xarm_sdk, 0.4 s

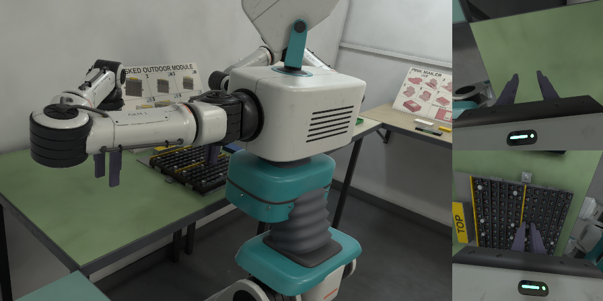R 345 -26 42, 0 0 -100, -99 -14 0, 12. L 300 360 91, 0 0 -100, 99 14 0, 50. Base. Camera -501 755 551, 66 -65 -38, -66 -74 13
right.set_servo_cartesian([345.1, -26.3, 41.7, -180.0, 0.1, -82.0])
right.set_gripper_position(80)
left.set_servo_cartesian([299.9, 360.2, 90.7, 179.8, 0.0, 98.1])
left.set_gripper_position(331)
base.move(0.0, 0.0, 0.0)

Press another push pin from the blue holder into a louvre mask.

right.set_servo_cartesian([347.1, -41.8, 58.9, -179.9, 0.0, -82.0])
right.set_gripper_position(120)
left.set_servo_cartesian([299.7, 359.9, 90.6, 179.9, 0.1, 98.1])
